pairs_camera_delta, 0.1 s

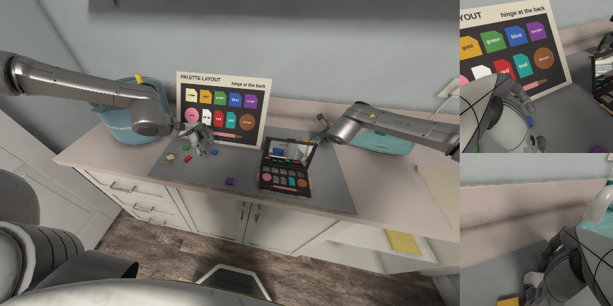R 424 -65 753, -23 29 93, 88 -35 33, 21, tips 15 25 122, 17 77 123, 7 47 80, -11 43 72. L -80 -16 579, 42 73 54, -36 68 -64, 24, tips 15 -22 122, 17 -79 124, 7 -47 80, -11 -43 71. Base. Head 11 47. Camera 524, 0 -68 -73

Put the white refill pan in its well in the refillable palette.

R: position x=+0 y=-1 z=+0 rotation rx=+0.1 ry=+0.0 rz=+0.0 grip=-3 thumb thumb_x=+0 thumb_y=+4 thumb_z=+0 index index_x=+0 index_y=-3 index_z=+0 middle middle_x=+0 middle_y=+0 middle_z=+0 ring ring_x=+0 ring_y=+0 ring_z=+0 | L: position x=+0 y=+0 z=+0 grip=+1 thumb thumb_x=-1 thumb_y=+0 thumb_z=+0 index index_x=+0 index_y=+1 index_z=+0 middle middle_x=+0 middle_y=+0 middle_z=+0 ring ring_x=+0 ring_y=+0 ring_z=+0 | base forward=+0 left=+0 turn_left=+0.0
